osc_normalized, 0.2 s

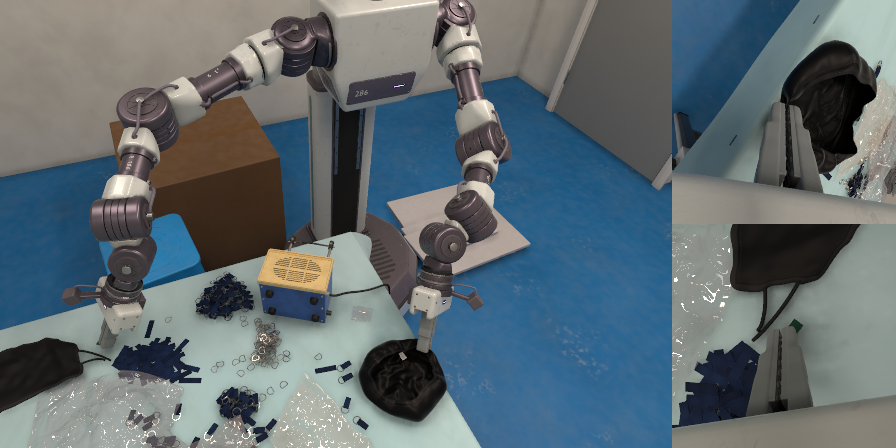R 440 -743 7, 13 -49 -86, -96 -26 0, 1. L 687 -160 8, 51 -34 -79, 37 -74 56, 2. Camera 1033 -506 818, -65 28 -71, 38 93 2

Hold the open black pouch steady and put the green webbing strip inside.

[0.023, 0.037, 0.170, 0.000, 0.000, 0.000, 0.99, 0.000, 0.000, 0.000, 0.000, 0.000, 0.000, 1.00]
